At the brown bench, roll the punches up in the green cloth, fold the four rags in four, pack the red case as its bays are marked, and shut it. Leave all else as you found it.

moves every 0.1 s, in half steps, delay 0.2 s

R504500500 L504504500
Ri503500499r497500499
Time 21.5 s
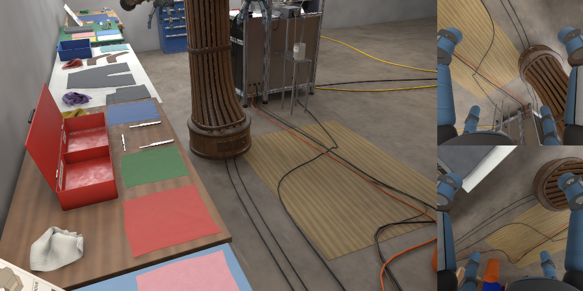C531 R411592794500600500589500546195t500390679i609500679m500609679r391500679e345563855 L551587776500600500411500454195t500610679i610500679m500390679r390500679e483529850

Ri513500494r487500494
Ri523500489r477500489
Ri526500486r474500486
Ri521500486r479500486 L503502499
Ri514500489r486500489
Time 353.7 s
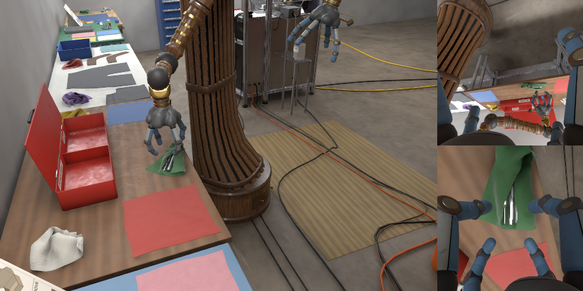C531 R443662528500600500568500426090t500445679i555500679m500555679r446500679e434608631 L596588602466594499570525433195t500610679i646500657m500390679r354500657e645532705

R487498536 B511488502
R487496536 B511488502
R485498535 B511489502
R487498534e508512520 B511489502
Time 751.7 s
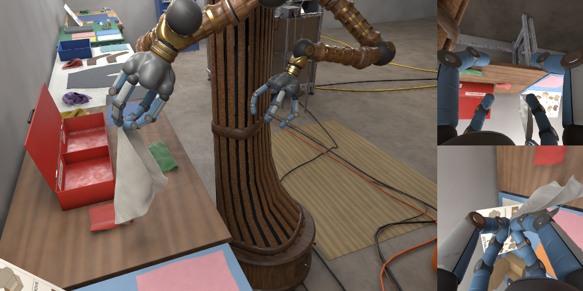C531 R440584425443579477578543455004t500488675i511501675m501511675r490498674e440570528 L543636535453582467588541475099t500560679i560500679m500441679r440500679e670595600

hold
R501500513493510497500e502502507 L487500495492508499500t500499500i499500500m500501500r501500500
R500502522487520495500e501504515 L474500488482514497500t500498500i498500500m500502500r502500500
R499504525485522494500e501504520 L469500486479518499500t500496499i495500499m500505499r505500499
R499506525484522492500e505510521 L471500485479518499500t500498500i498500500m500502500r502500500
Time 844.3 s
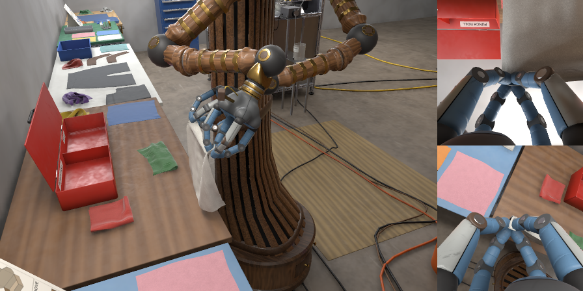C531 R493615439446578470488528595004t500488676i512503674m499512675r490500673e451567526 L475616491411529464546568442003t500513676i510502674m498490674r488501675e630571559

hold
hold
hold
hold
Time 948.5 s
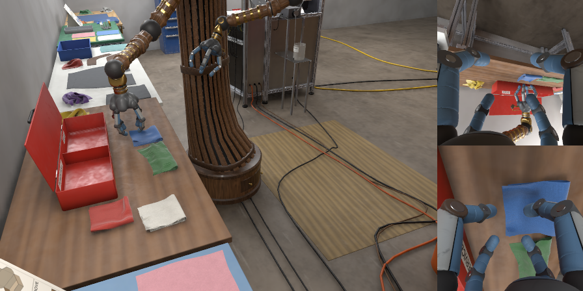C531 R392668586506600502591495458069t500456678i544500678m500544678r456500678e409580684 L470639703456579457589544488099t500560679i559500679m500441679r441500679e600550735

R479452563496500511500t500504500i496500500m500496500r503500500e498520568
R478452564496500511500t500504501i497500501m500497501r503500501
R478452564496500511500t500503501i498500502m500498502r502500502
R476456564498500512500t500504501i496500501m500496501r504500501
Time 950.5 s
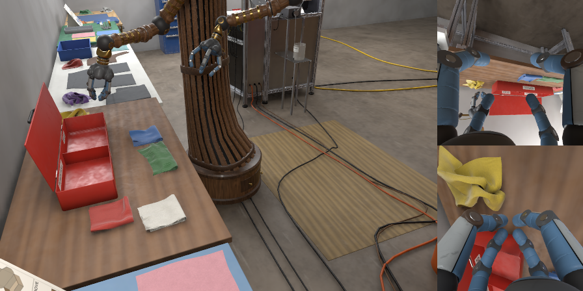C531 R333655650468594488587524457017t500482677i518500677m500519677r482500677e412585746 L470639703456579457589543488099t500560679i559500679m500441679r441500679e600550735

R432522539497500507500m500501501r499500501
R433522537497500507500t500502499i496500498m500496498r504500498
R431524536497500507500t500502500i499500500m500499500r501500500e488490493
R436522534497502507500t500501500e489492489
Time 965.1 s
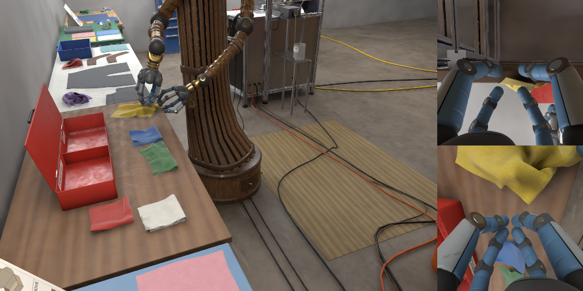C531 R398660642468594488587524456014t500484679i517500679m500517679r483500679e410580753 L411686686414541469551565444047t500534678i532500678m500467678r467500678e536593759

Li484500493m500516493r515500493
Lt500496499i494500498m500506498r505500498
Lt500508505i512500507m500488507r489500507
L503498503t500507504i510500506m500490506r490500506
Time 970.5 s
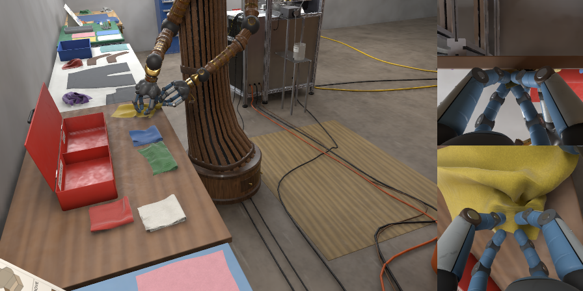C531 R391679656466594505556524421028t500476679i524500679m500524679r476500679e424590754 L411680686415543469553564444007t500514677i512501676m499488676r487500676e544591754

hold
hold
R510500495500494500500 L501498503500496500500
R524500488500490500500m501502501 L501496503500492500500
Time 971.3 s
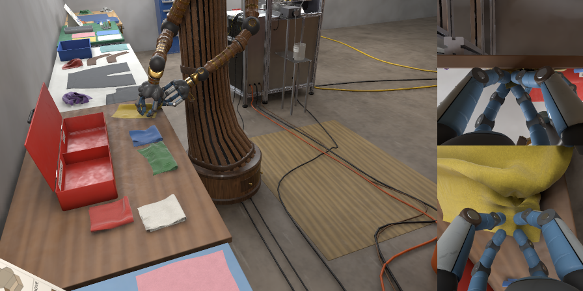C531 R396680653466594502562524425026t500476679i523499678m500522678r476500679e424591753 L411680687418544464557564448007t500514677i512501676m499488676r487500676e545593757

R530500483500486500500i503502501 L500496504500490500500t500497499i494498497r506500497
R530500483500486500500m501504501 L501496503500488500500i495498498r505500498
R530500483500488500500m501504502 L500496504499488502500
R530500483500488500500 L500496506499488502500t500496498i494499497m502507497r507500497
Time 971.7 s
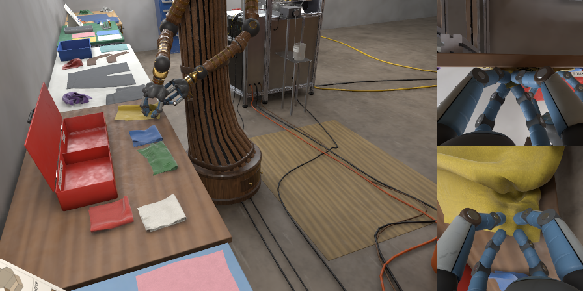C531 R402680649466594499569524432027t500476679i523499678m500523678r476500679e423590751 L411679687421544457561564453006t500514677i512502676m498488677r487500677e545596763

R532500484498486499500 L503496503498488499500t500497498m502506497r506500497
R532502484498486499500 L503496503498488499500
R532502484500486500500 L500496504500490500500
R532500482500486500500 L500498504500488500500
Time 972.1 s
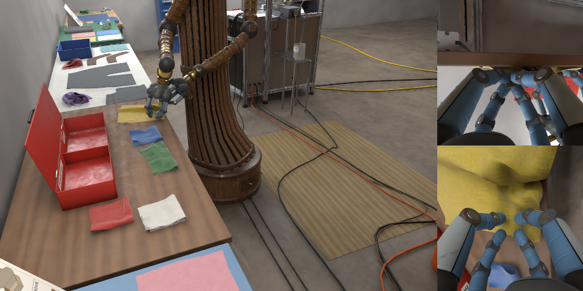C531 R408680645466594495575524439027t500476679i524500679m500523678r476500679e422590750 L411678687425544450565563458006t500514677i512502677m499488677r488500677e544600770

R530500481500486500500 L501496503499488502500r506500497
R530502483500488500500m500505502 L502496507499488502500t500496498i493498496m501507496r507500496
R531502486500488500500i503502502 L500494504500488500500i494498497m501506497r506500497
R532500484500486500500 L500496504500488500500t500495498i492498496m501508496r508500496
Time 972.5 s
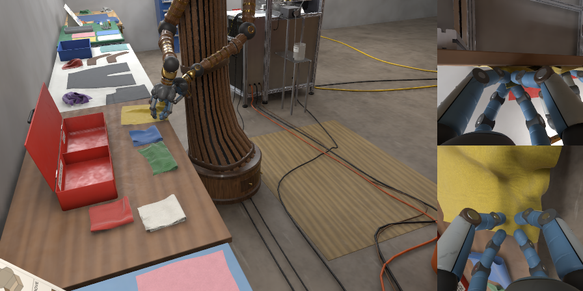C531 R414680641467594492581524446027t500476679i524500678m500523678r476500679e421591747 L411678687429544444568564464006t500514677i512502677m499488677r488500677e541603778

R530502483500486500500 L500496504500488500500t500497499i494498497m501506497r506500497
R529502485498488499500m501504502 L502496505498490499500t500496498i493498496m501507496r507500496
R521502491498492499500 Li494498497m502507497r506500497
L503498503499498502500
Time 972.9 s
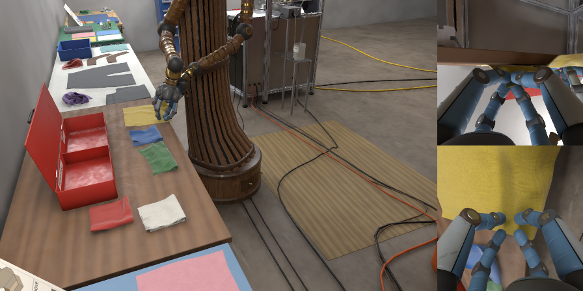C531 R420680638468594489586524454028t500476679i523500679m500524679r476500679e420591744 L411677688434544439571564470006t500514677i512502677m498488677r487500677e537606785

hold
hold
hold
hold
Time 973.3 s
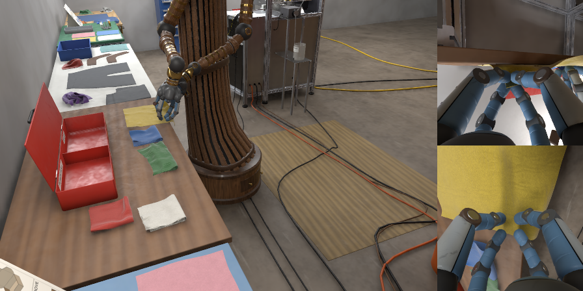C531 R421680637468594488587524456028t500476679i523500679m500523679r476500679e420591744 L412677688435543438571564471005t500514677i512502677m499488677r488500677e536606788

hold
Rm501505502
Rm501505503
Ri504502501
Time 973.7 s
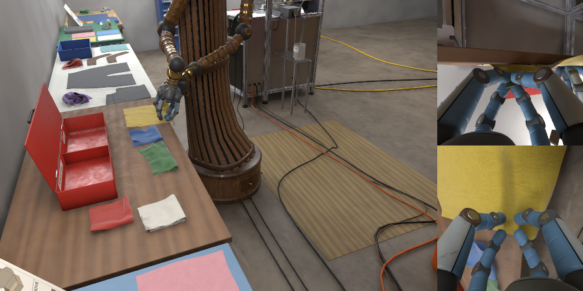C531 R421680637468594488587524456028t500476679i523500679m500523679r476500679e420591744 L412677688435543437571564471005t500514677i512502677m499488677r488500677e536606788

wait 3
Ri503502502
Rm501506502
Rm501507502
Ri503501502
hold
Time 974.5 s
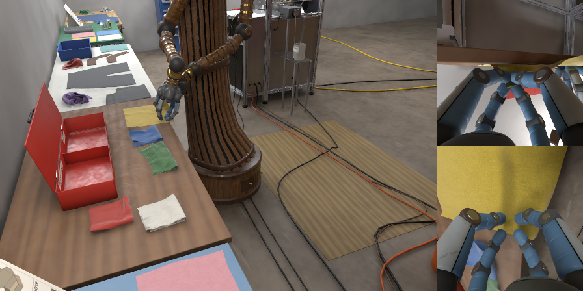C531 R421680637468594488587524456027t500476679i524500679m500523679r476500679e420591744 L412677688435543437571564470005t500514677i512502677m499488677r488500677e536606788

hold
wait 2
R502490501499500502500t500498500i506501501m500508502r498500500
R502478501499500504500t500497500i507501501m500509502r497500500
R501472503499500504500t500496500i505499500r496500500 L502498501
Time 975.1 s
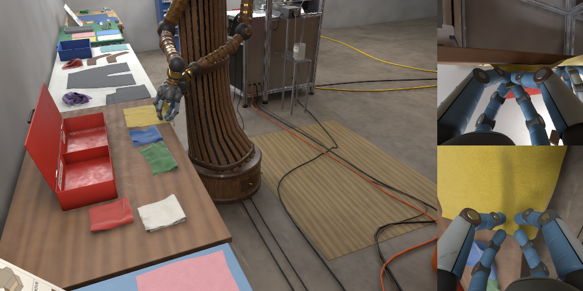C531 R421680637468594488587524456028t500476679i524500679m500524679r476500679e420591744 L412677688435543437571564470005t500514677i512502677m499488677r488500677e536606788

R500470504499500504500i501499499m500499499
R499470502t500496500i501499499m500499498r496500500
R501474503499500504500m500498498
R512484507498500506500t500495500i504500500m500503499r494500500
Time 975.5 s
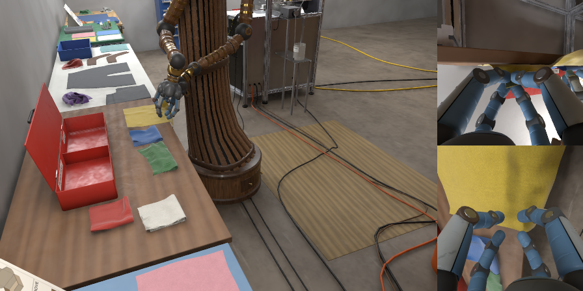C531 R421675637466593487586525456040t500472679i530501680m500532681r473500678e419590745 L412677688435543437571564471005t500514677i512502677m499488677r488500677e536606788

R525494514496500509500t500497500i503500500m500502500r497500500
R532498516496500509500t500494500i506500500m500506500r494500500
R532498516498500510500t500498500i503500500m500503500r497500500
R530500516498500510500t500494500i506500500m500507500r493500500
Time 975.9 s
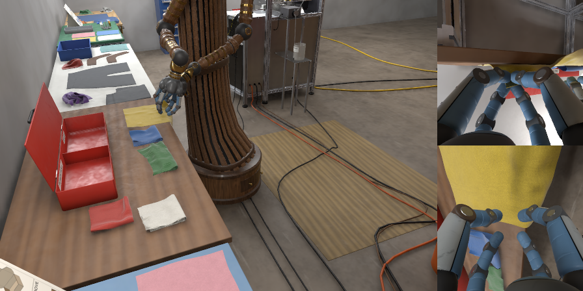C531 R423671638462591485585528456045t500467679i532500679m500532679r468500678e419590746 L412677688435543437571564471005t500514677i512502677m499488677r488500677e536606788

R531500514496500509500t500498500i503500500m500503500r497500500
R531498514496500509500t500493500i507500500m500507500r493500500
R532498516496500509500t500498500i503500500m500503500r497500500
R532500516496500509500t500493500i507500500m500507500r493500500
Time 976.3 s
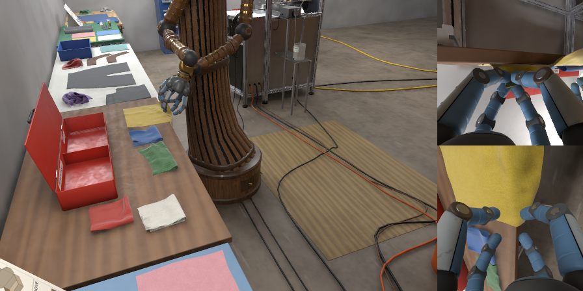C531 R430671641456588483583533455056t500462679i538500679m500538679r462500678e420590747 L412677688435543437571564471005t500514677i512502677m499488677r488500677e536606788

R529502515496500509500t500498500i503500500m500503500r497500500
R516510508496500509500t500493500i507500500m500507500r493500500
R503520503496500509500t500498500i503500500m500502500r497500500
R495526502496500509500t500493500i507500500m500506500r493500500
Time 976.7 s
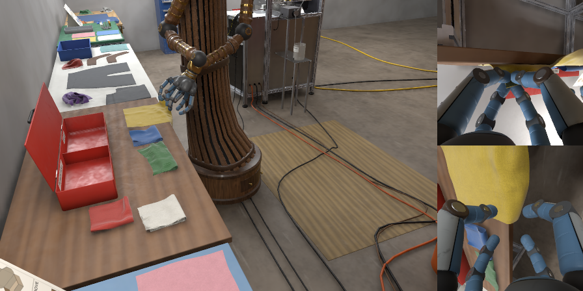C531 R436671644450584481580538454068t500456679i544500679m500544679r456500678e422591746 L412677688435543437571564470005t500514677i512502677m499488677r488500677e536606788

R495526502496498509500t500498500i503500500m500503500r498500500
R495526502496498509500t500493500i507500500m500507500r494500500
R495526502496500509500t500498500i502500500m500503500r498500500
R495526502496500509500t500494500i506500500m500507500r493500500
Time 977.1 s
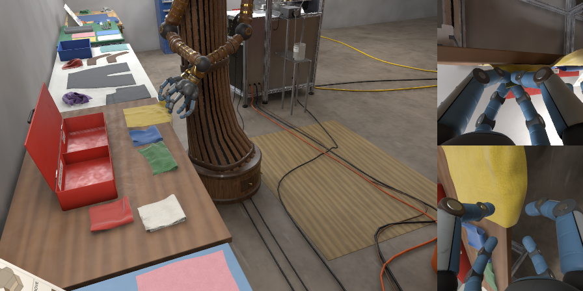C531 R435676644444580478578542453079t500450679i550500679m500549679r450500679e423592745 L412677688435543438571564471005t500514677i512502677m499488677r488500677e536606788

R497524501496498509500t500498500i502500500m500502500r497500500
R497524501496498509500t500493500i507500500m500507500r493500500
R496524500496500509500t500495500
R497514501498500506500
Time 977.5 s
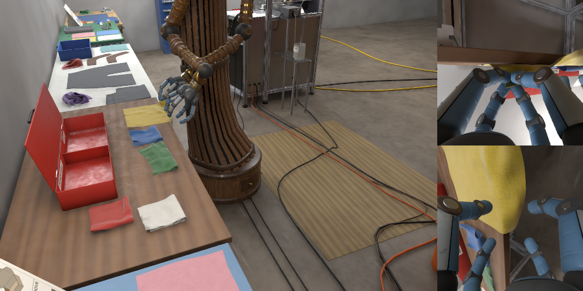C531 R434682644438575476575547453090t500445679i555500679m500555679r445500679e424594743 L412677688435543437571564471005t500514677i512502677m499488677r488500677e536606788

hold
hold
hold
R489510507500502500500
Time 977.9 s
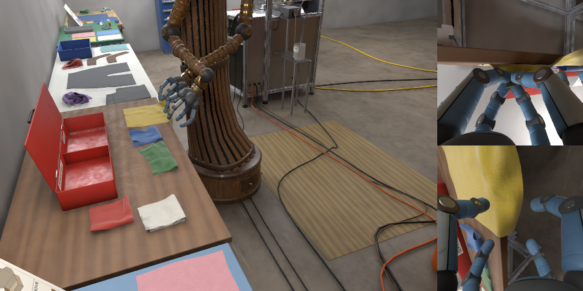C531 R433685644435572475573549452100t500440679i560500679m500560679r441500679e426595742 L412677688435543438571564471005t500514677i512502677m499488677r488500677e536606788

R482518508500504500500
R487516506
R497510503
R499508502
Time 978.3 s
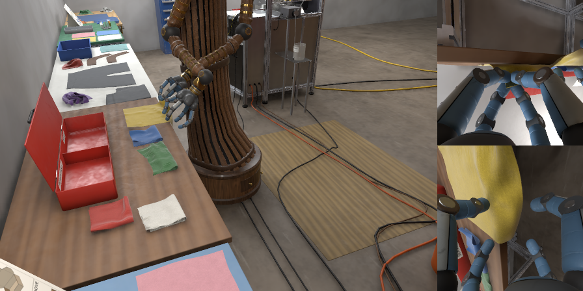C531 R431688645435572476572549451100t500440679i560500679m500560679r440500679e426595742 L412677688435543438571564471005t500514677i512502677m499488677r488500677e536606788

R500506500
R496502499
R490502498
R486502497
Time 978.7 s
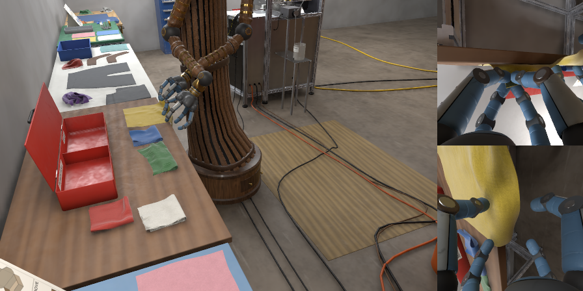C531 R430690645435572476572549451101t500440679i560500679m500560679r440499679e426595742 L412677688435543437571564470005t500514677i512502677m499488677r488500677e536606788

R484500496
R484500496t500501500
R484500496r501501501
R486500497
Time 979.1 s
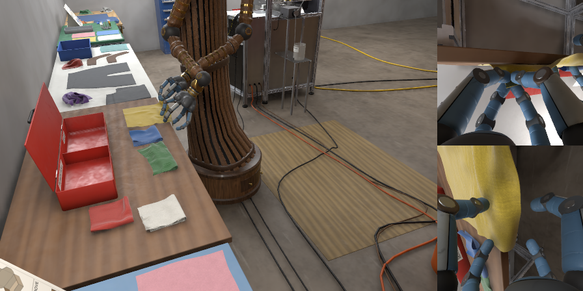C531 R427690644435572476572549451101t500440679i560500679m500560679r440499679e426595742 L412677688435543438571564471005t500514677i512502677m499488677r488500677e536606788

R486500497
R491494496
R495488496
R500486496
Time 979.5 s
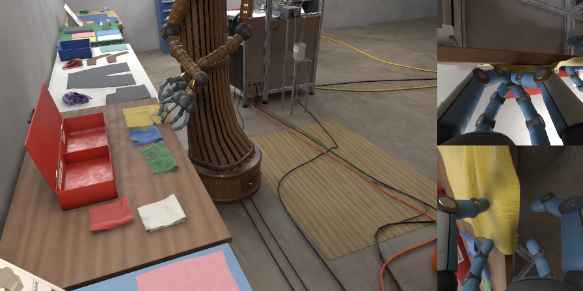C531 R425690643435572476572549451100t500440679i560500679m500560679r440500679e425595742 L412677688435543437571564470005t500514677i512502677m499488677r488500677e536606788

R501486496
R503490499
R502494501
hold
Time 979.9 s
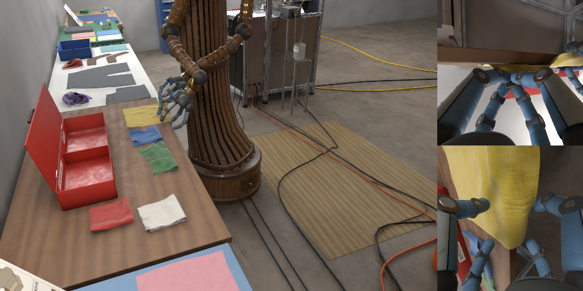C531 R424687642435572476572549451100t500441679i560500679m500560679r441500679e424594742 L412677688435543438571564471005t500514677i512502677m499488677r488500677e536606788

hold
hold
hold
hold
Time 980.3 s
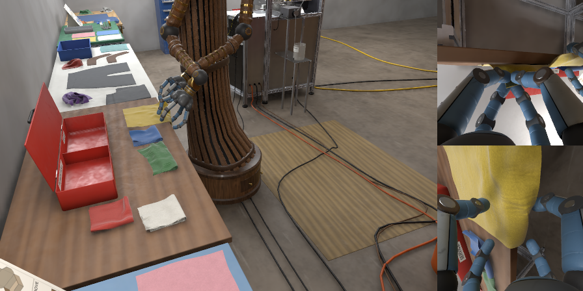C531 R424687642435572476572549451100t500441679i560500679m500560679r441500679e424594742 L412677688435543438571564471005t500514677i512502677m499488677r488500677e536606788

R504498501
hold
hold
hold
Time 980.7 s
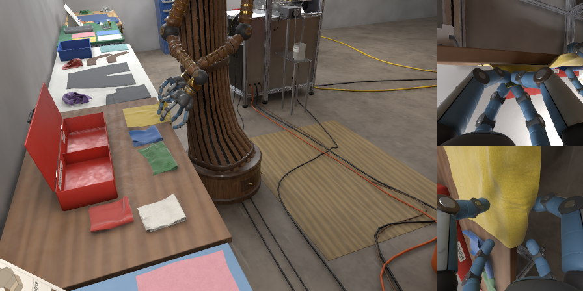C531 R425687642435572476572549451100t500441679i560500679m500560679r441500679e424594742 L412677688435543437571564471005t500514677i512502677m499488677r488500677e536606788

hold
R516500508
R533502514
R541502515
R537496514
R518464509501500496500
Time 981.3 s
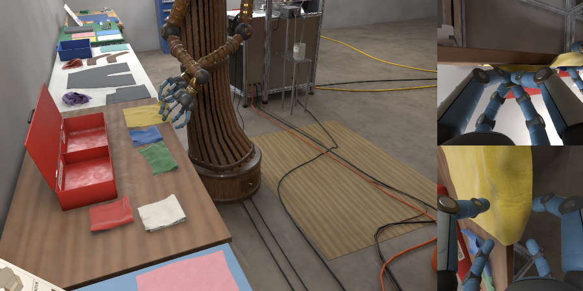C531 R428687643435572476572549451100t500441679i560500679m500560679r441500679e425595742 L412677688435543437571564471005t500514677i512502677m499488677r488500677e536606788

R499430502504500489500
R489412500505500487500
R484416498505500487500
R457448490504500491500
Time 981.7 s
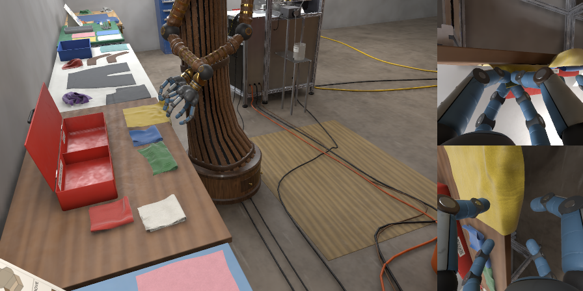C531 R432680645438575477574547452100t500441679i560500679m500560679r441500679e424593745 L412677688435543438571564471005t500514677i512502677m499488677r488500677e536606788

R429482478502500494500
R417500471501500496500
R417502471501500496500
R415500475501500496500e475484493
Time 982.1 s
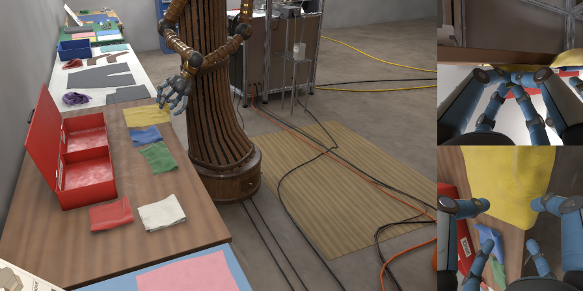C531 R423669643444580479578542453100t500441679i560500679m500560679r441500679e419589748 L412677688435543437571564470005t500514677i512502677m499488677r488500677e536606788

R417498476500500494500e474484490
R418498474500500494500
R418500474500500496500
R416500473501500496500
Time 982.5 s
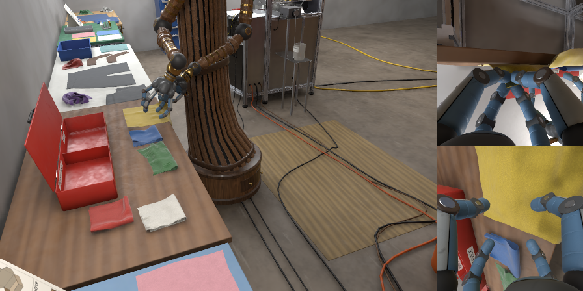C531 R405669636447582481579540454100t500441679i560500679m500560679r441500679e414586747 L412677688435543438571564471005t500514677i512502677m499488677r488500677e536606788

R420502474501500496500
R441516482
R460528492
R484524498
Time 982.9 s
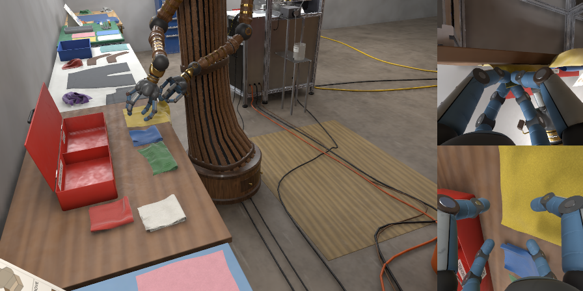C531 R387670630450585482580538454100t500441679i560500679m500560679r441500679e409584743 L412677688435543437571564471005t500514677i512502677m499488677r488500677e536606788

R497514501
R502508501
R502508501
R496504499 L500500500
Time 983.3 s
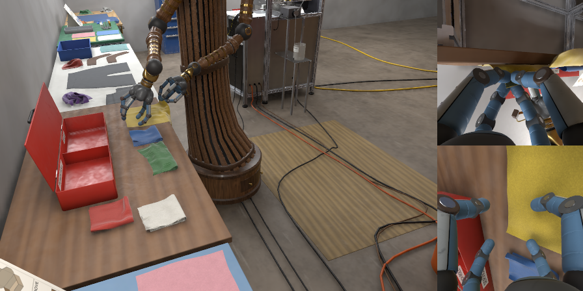C531 R381675629450585482580538454100t500441679i560500679m500560679r441500679e409584741 L411677688435543437571564470005t500514677i512502677m499488677r488500677e536606788

R490502498r500500499 L496500499500502500500
R486502497 L496498499
R486502497 L497498497501502498500
R486502497
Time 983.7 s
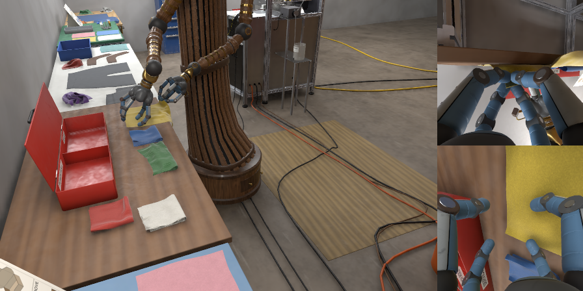C531 R380676628450585482581537454099t500441679i559500679m500559678r441500679e409584740 L411677688435543438571564470005t500514677i512502677m499488677r488500677e536606787

R486500497i502501500m500501501 L498500499500502500500
R485500499 L496500500
R485502499m500502501 L496498499500504500500
R492502499i502500501 L498496499
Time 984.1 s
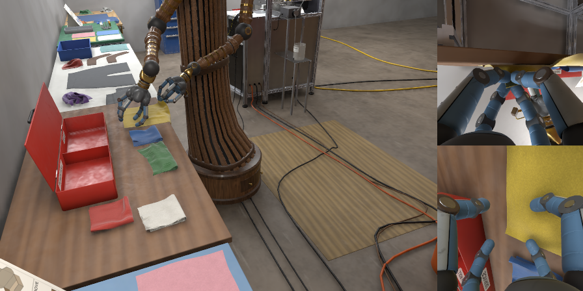C531 R377676627451585482581537454099t500441679i559500679m500559679r441500679e408583739 L410677688434544439571563469005t500514677i512502677m499488677r488500677e536605785

Lt500496498i492498496m501508496r508500496
Li493498496m501507496r507500496
hold
R502498501i503500501m501503500
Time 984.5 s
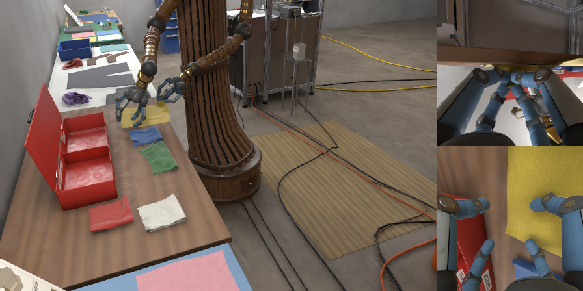C531 R375676627450585482581537454099t500441679i559500679m499559679r441500679e407583739 L409677687433544440570563468005t500514677i512502677m499489677r488500677e536605783

R506486502
R511474504
R513466505i500500499m501500500
R521466506i499500499m500499500
R552478515499500502500
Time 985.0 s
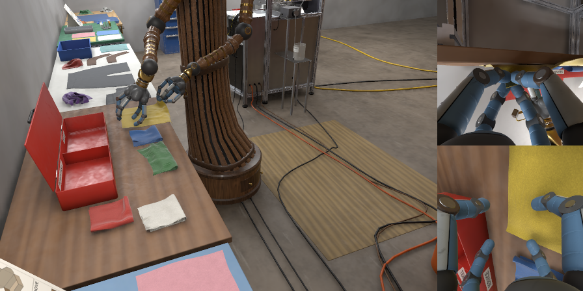C531 R376674627450585482581538454101t500441679i561500680m500561679r441500679e407582740 L409677687433544440570563468005t500514677i512502677m498489677r488500677e536605783

R582490526499500504500i499500500
R598496530498500506500m500499500
R601498531498500506500
R601500531500500506500
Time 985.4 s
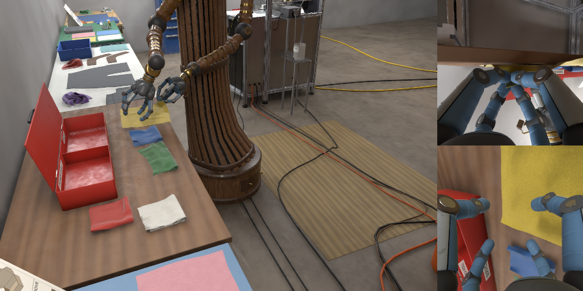C531 R386669631449584481580538454100t500441679i560500679m500561679r441500679e409583744 L409677687433544440570563468005t500514677i512502677m498489677r488500677e536605783

R601500531500500506500
R601500531499500504500
R600500531499500504500
R600498531500500506500
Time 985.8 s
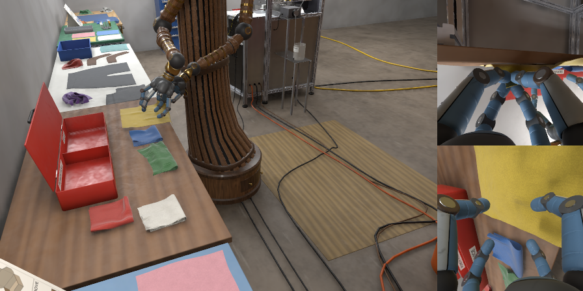C531 R405669636446582480579541454100t500441679i560500679m500560679r441500679e415587748 L409677687433544440570563468005t500514677i512502677m498489677r488500677e536605783

R593504531500500506500
R561534519497500507500
R525566507496502511500
R507582503498502512500
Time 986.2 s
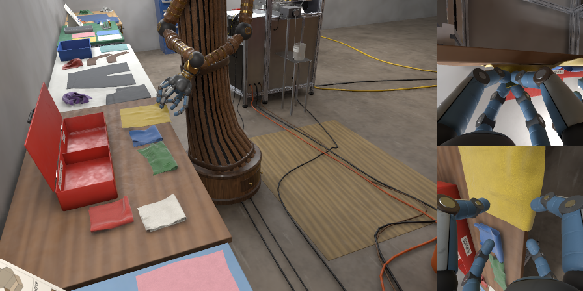C531 R429669644442579478577543453100t500441679i560500679m500560679r441500679e420590748 L409677687433544440570563468005t500514677i512502677m498489677r488500677e536605783

R506576502496500511500
R504546501
hold
R503498503
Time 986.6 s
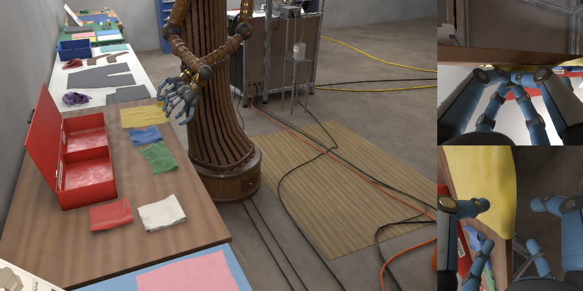C531 R432684644435572476572549451100t500441679i560500679m500560679r441500679e427595743 L409677687433544440570563468005t500514677i512502677m498489677r488500677e536605783

hold
R497498501502500501500
R485498499504500501500
R475498497506500502500
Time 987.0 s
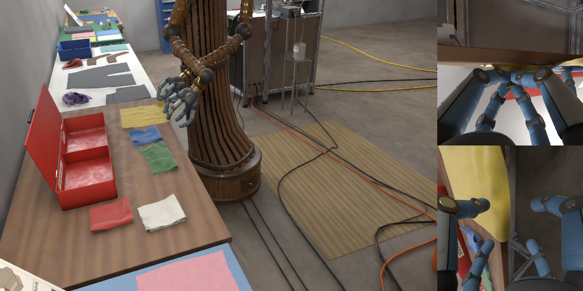C531 R432686645435572476572549451100t500441679i560500679m500560679r441500679e427596743 L409677687433544440570563468005t500514677i512502677m498489677r488500677e536605783

R469496497507500503500
R469496497507500503500m500499500
R473496498
R477498498502500501500t500501500i499500500
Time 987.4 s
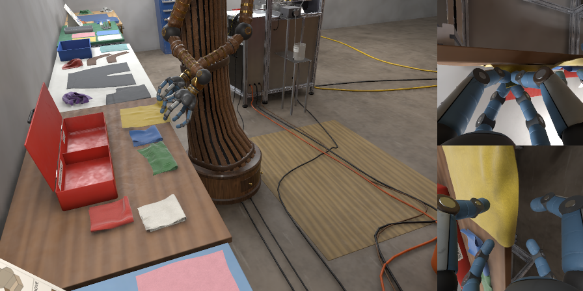C531 R427686644434572479571552453100t500441679i560500679m500560679r441500679e426595742 L409677687433544440570563468005t500514677i512502677m498489677r488500677e536605783

R478498496r501500500
R481496495502500501500t500502500i498500500m500498500r502500500
R491494496t500503499i496500499m500495499r504500499
R500492500t500502500i498500500m500498500r501500500
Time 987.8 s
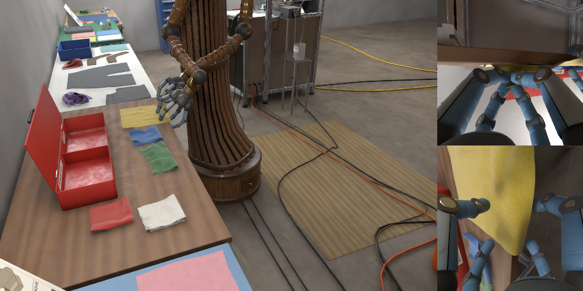C531 R422686643433572481571553454098t500441679i559500679m500559679r441500679e425595742 L409677687433544440570563468005t500514677i512502677m498489677r488500677e536605783

R504488501t500502500i497500500m500497500r503500500
R504488501502500501500t500506499i492500499m500492499r508500499
R504490501t500511498i485500497m500484497r515500497
R504490500499500502500t500509498i487499497m500488497r511500498
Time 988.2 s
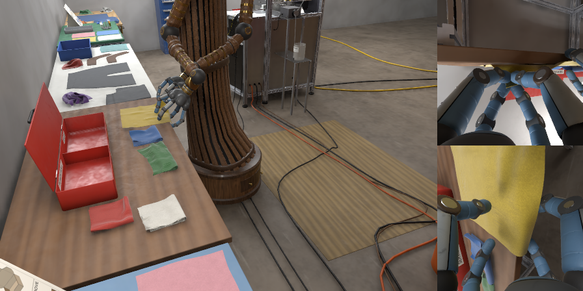C531 R421684642433572481571554455093t500444679i557500678m500556679r443500678e425595742 L409677687433544440570563468005t500514677i512502677m498489677r488500677e536605783

R504490500497500501500t500503500i492498499m499495499r504500500
R503490499t500502500i492498499m499493498r502500500
R504488500496498499500t500503500i491498499m498491498r503500500
R504486500t500505499i489498498m497489497r505500499
